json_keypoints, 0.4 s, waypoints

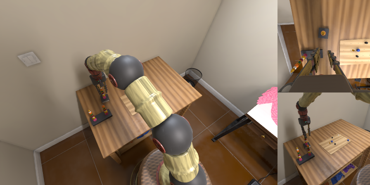R 649 343 206, -1 0 -100, 36 -93 0, 30. Base. Camera 53 185 977, 57 -11 -81, -18 -98 1
{"arm": {"points": [650.5, 343.1, 325.6, 640.2, 366.5, 205.7, 658.4, 319.5, 205.6]}, "base": [0.0, 0.0, 0.000]}

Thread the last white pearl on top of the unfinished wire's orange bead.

{"arm": {"points": [684.8, 195.6, 299.5, 675.8, 219.3, 179.6, 691.9, 171.5, 179.5]}, "base": [0.2, -0.1, 0.000]}
